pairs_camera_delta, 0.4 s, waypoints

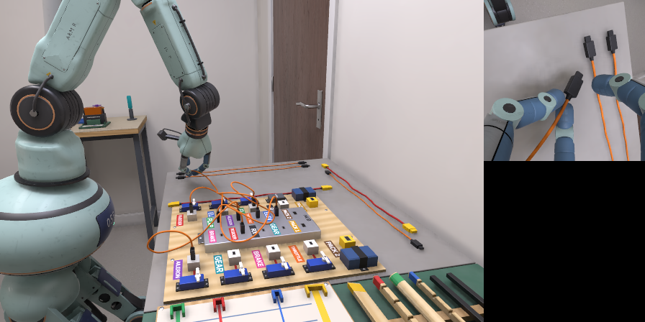R -150 29 950, -19 71 68, 57 -49 67, 20, tips 0 -8 147, 33 18 147, -7 4 147. Base. Camera 367, -4 -95 -31

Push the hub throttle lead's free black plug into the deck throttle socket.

position x=+0 y=+0 z=+0 rotation rx=+0.0 ry=+0.0 rz=-0.1 grip=-9 thumb thumb_x=+0 thumb_y=+1 thumb_z=+0 index index_x=-13 index_y=-7 index_z=+3 middle middle_x=+1 middle_y=-1 middle_z=+0 | base forward=-1 left=+0 turn_left=+0.0
